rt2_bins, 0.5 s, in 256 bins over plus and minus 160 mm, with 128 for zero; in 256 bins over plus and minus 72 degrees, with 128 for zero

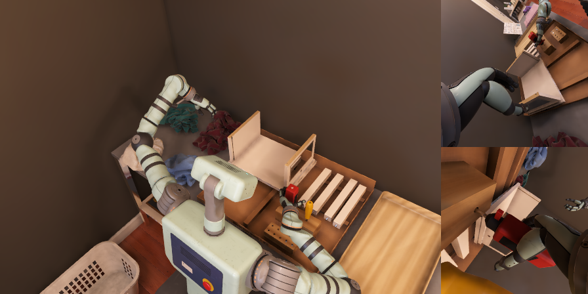R 507 -30 159, 96 -4 -28, 6 100 5, 78, tips 13 -6 104, 18 85 105, 4 84 105. L 501 439 401, 26 0 -97, -33 94 -9, 40, tips 13 -13 105, 18 -65 105, 4 -65 105. Base. Camera -336 -485 1373, 50 52 -69, 65 -75 -9

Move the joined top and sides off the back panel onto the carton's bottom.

0 97 130 171 128 132 127 0 128 128 128 128 128 128 128 128 128 128 128 128 128 128 128 130 128 128 128 128 128 128 128 128 128 128 128 128
